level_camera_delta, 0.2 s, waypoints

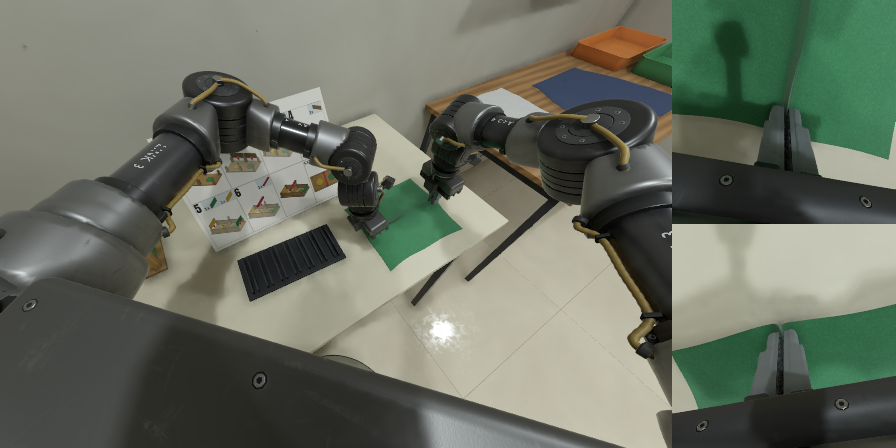R 296 572 494, 12 99 8, 50 1 -87, 3. L 98 570 380, 25 96 16, 51 1 -86, 3. Head 15 55. Camera 592, 0 82 57, 100 0 0

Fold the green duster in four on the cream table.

R496463509505499503502 L496463508505498503503
